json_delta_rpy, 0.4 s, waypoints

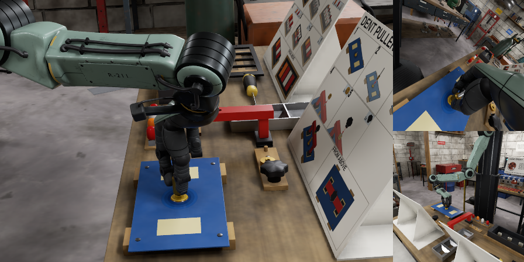R 463 -184 59, 0 0 -100, -2 100 0, 12, tips 19 37 149, 31 68 150, 8 68 151, -13 48 79. Camera 262 -1073 534, 24 89 -39, 96 -28 -5

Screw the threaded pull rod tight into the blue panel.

{"arm": {"position": {"x": -0.7, "y": -1.3, "z": -0.6}, "rotation": {"roll": -0.3, "pitch": 0.4, "yaw": -18.7}, "grip": 0.00, "thumb": {"thumb_x": 1.1, "thumb_y": 12.7, "thumb_z": -3.3}, "index": {"index_x": -1.0, "index_y": -3.0, "index_z": -2.0}, "middle": {"middle_x": 0.0, "middle_y": -4.0, "middle_z": -3.0}, "ring": {"ring_x": 0.0, "ring_y": 0.1, "ring_z": -6.0}}}
